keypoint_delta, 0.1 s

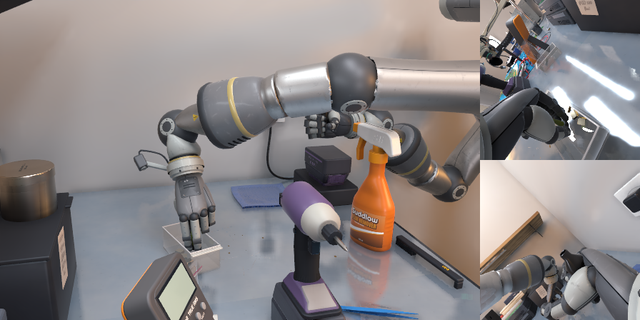R 147 210 916, -44 -3 -90, -89 -8 45, 15, tips 13 4 104, 17 32 58, 5 30 57, -7 27 54, -18 27 52. L -82 384 738, 11 99 11, -22 -8 97, 8, tips 12 -29 105, 19 -47 105, 5 -51 105, -9 -36 47, -18 -35 43. Camera 413, 0 30 95, 100 0 0

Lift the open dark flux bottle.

R500500500504500498496499502t500500500i500502496m500502495r500503496l501501499 L500500500502500496500499504t500500499i500499500m500499500r500500500l500500500
